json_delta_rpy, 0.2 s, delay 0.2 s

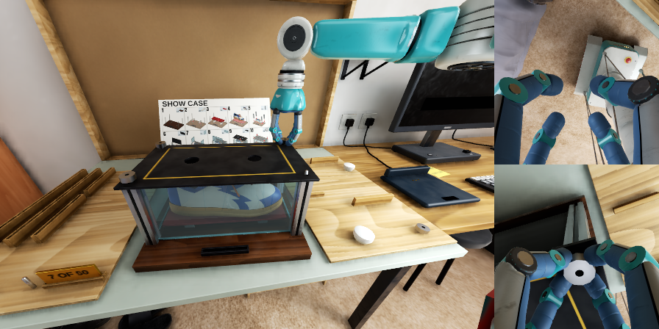R 460 -357 195, -1 0 -100, -100 -1 1, 17, tips 0 -14 123, 17 0 122, 0 17 123, -14 0 122. L 365 333 312, 1 0 -100, 84 -54 1, 34, tips 0 24 123, 24 0 123, 0 -24 123, -23 0 123. Base. Head -32 29. Camera 154 -48 350, 74 -47 -48, -53 -85 0

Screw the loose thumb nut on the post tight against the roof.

{"right": {"position": {"x": 0.4, "y": -0.2, "z": 0.0}, "rotation": {"roll": -0.3, "pitch": 0.0, "yaw": -23.2}, "grip": 0.02, "thumb": {"thumb_x": 0.0, "thumb_y": -1.0, "thumb_z": 0.5}, "index": {"index_x": 1.7, "index_y": 0.0, "index_z": 0.6}, "middle": {"middle_x": 0.0, "middle_y": 1.6, "middle_z": 0.4}, "ring": {"ring_x": -1.4, "ring_y": 0.0, "ring_z": 0.9}}, "left": {"position": {"x": 0.3, "y": 0.0, "z": -0.1}}}
